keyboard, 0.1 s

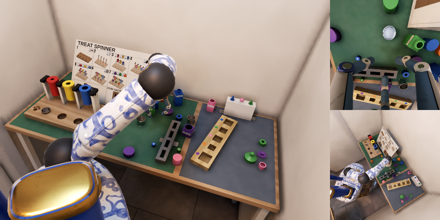R -9 730 827, -1 100 0, 68 0 74, 54, tips 0 -35 147, 30 17 147, -30 17 147. Base. Camera 838, 3 66 75, 100 -5 0

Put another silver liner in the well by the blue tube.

> d26 w7 e1
